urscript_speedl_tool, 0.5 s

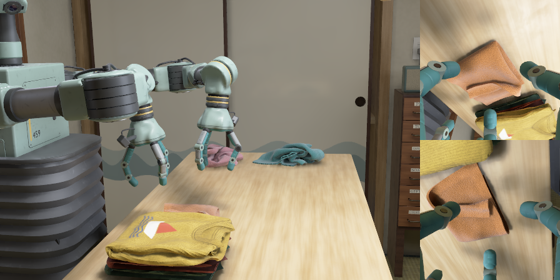R -150 340 1218, 14 99 -2, -54 10 83, 79, tips 0 -48 147, 41 24 146, -41 24 147. L -3 331 1302, -11 99 -12, 99 9 -11, 79, tips 0 48 147, 41 -24 146, -41 -23 146. Base. Camera 1290, -1 20 98, 100 3 0

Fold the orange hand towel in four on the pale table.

speedl(in_tool([-0.004, 0.019, 0.000, 0.00, -0.05, 0.00]), a=5) # right
rq_move(112) # right
set_thumb([0.000, 0.000, 0.000]) # right
set_index([0.000, 0.000, 0.000]) # right
set_middle([0.000, 0.000, 0.000]) # right
speedl(in_tool([0.130, -0.036, -0.001, -0.02, 0.03, 0.00]), a=5) # left
rq_move(111) # left
set_thumb([0.000, 0.000, 0.000]) # left
set_index([0.000, 0.000, 0.000]) # left
set_middle([0.000, 0.000, 0.000]) # left
set_base([0.000, 0.000, 0.000])
